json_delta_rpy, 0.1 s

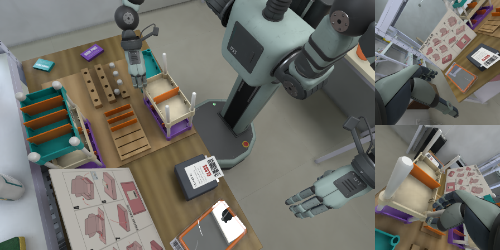R 471 -110 963, -1 -1 -100, 35 94 -2, 24, tips 13 21 104, 18 58 105, 4 57 106, -10 58 102. L 339 447 1118, 0 0 -100, -100 0 0, 81, tips 13 10 103, 18 -89 104, 3 -89 105, -11 -90 102. Base. Camera 631 345 1576, -30 -33 -90, -84 54 8

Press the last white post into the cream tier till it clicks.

{"right": {"position": {"x": 1.1, "y": 0.3, "z": 7.4}}, "left": {"position": {"x": 0.4, "y": -0.2, "z": -0.1}}}
